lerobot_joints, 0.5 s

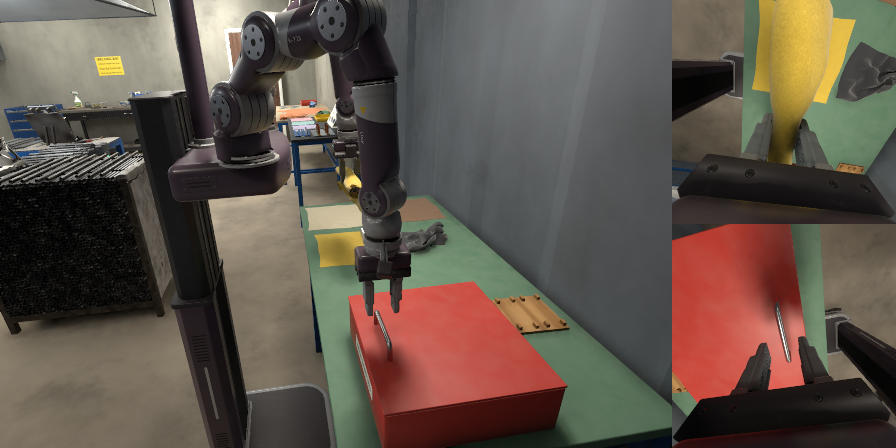R joints 45 44 27 104 4 5 -138, 296 -421 192, 0 1 -100, -100 2 0, 40. L joints -16 29 16 128 -1 7 -74, 330 112 286, -1 0 -100, 100 -2 -1, 33. Torso joints 976. Base. Camera 140 -1013 631, 11 91 -40, 99 -14 -4
{"right_j1.pos": 44.8, "right_j2.pos": 44.0, "right_j3.pos": 27.1, "right_j4.pos": 103.8, "right_j5.pos": 4.3, "right_j6.pos": 5.1, "right_j7.pos": -137.9, "right_grip.pos": 43, "left_j1.pos": -15.8, "left_j2.pos": 29.2, "left_j3.pos": 16.3, "left_j4.pos": 127.8, "left_j5.pos": -0.8, "left_j6.pos": 7.1, "left_j7.pos": -74.3, "left_grip.pos": 35, "t1.pos": 976.3, "forward.pos": 0.0, "left.pos": 0.0, "turn_left.pos": 0.0}

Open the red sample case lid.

{"right_j1.pos": 44.9, "right_j2.pos": 41.0, "right_j3.pos": 31.2, "right_j4.pos": 105.4, "right_j5.pos": 8.4, "right_j6.pos": 2.5, "right_j7.pos": -142.2, "right_grip.pos": 43, "left_j1.pos": -15.8, "left_j2.pos": 29.0, "left_j3.pos": 16.2, "left_j4.pos": 127.9, "left_j5.pos": -0.7, "left_j6.pos": 7.2, "left_j7.pos": -74.4, "left_grip.pos": 25, "t1.pos": 976.3, "forward.pos": 12.2, "left.pos": -11.2, "turn_left.pos": -0.1}
